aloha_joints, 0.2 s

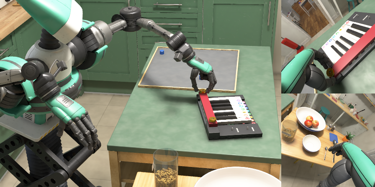R joints 61 112 -22 132 -79 69 -146, 402 -332 218, 1 0 -100, 100 1 1, 96, tips 15 -12 123, 21 106 124, 4 106 125, -13 107 122, -28 104 102. L joints 131 84 -119 120 62 -66 58, 516 359 66, 0 -1 -100, -96 -28 0, 30, tips 15 -24 125, 24 -69 126, 6 -69 125, -10 -39 65, -22 -39 59. Torso joints 180. Base. Camera 1086 -1215 915, -42 78 -46, 89 45 -4
[2.292, 1.465, -2.077, 2.088, 1.084, -1.160, 1.019, 0.31, 0.015, -0.024, 0.125, 0.024, -0.069, 0.126, 0.006, -0.069, 0.125, -0.010, -0.039, 0.065, -0.022, -0.039, 0.059, 1.063, 1.952, -0.381, 2.308, -1.382, 1.203, -2.557, 1.00, 0.015, -0.012, 0.123, 0.021, 0.106, 0.124, 0.004, 0.106, 0.125, -0.013, 0.107, 0.122, -0.028, 0.104, 0.102, 0.180, 0.000, 0.000, 0.000]

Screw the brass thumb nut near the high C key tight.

[2.296, 1.286, -2.109, 2.061, 1.026, -1.443, 1.567, 0.31, 0.015, -0.024, 0.125, 0.023, -0.069, 0.126, 0.006, -0.069, 0.125, -0.010, -0.040, 0.066, -0.021, -0.039, 0.059, 1.062, 1.949, -0.381, 2.306, -1.384, 1.203, -2.556, 1.00, 0.015, -0.012, 0.123, 0.021, 0.106, 0.124, 0.004, 0.106, 0.125, -0.013, 0.107, 0.122, -0.028, 0.104, 0.102, 0.180, 0.000, 0.000, 0.000]
